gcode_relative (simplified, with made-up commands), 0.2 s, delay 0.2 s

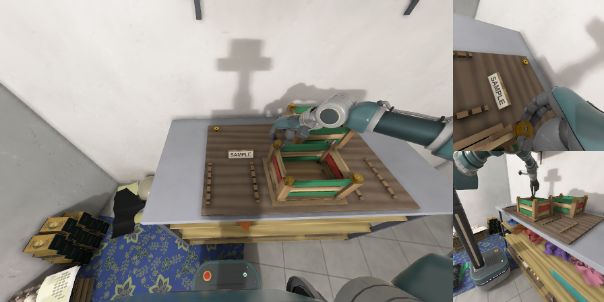R 511 -225 965, 1 1 -100, 78 63 1, 18, tips 14 30 124, 24 63 125, 5 63 125, -10 42 56, -22 41 51. Base. Camera 118 -21 1393, 64 -1 -77, -2 -100 -1

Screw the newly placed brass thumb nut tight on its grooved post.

G91 G1 X0.0 Y-0.5 Z-0.7 A-0.1 B0.0 C-17.2 S3.7
M100 (thumb) 0.2 3.7 -2.3
M100 (index) 0.5 -1.7 -0.8
M100 (middle) -0.4 -1.1 -0.7
